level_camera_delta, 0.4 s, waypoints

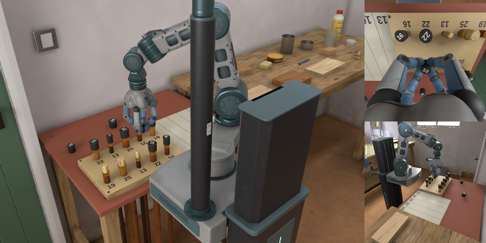R -160 680 1106, 0 100 1, -99 0 12, 15, tips 0 -16 157, 18 0 156, 0 18 158, -17 0 157. Base. Camera 827, -1 51 86, 100 2 0

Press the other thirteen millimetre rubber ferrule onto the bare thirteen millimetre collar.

R490509418499500500485t500522488i471500481m500467478r532500479 B500500500
